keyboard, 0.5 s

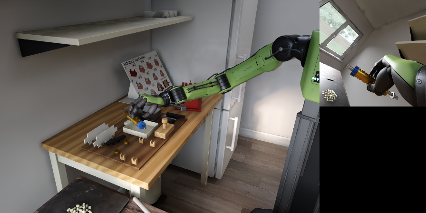R -97 446 881, -66 62 -43, -52 -78 -34, 22, tips 15 28 124, 23 65 125, 7 65 125, -10 43 55. Base. Camera 1467, 0 41 91, 100 0 0

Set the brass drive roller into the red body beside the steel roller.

> a2 f1 x15 B -32 2 -6.4
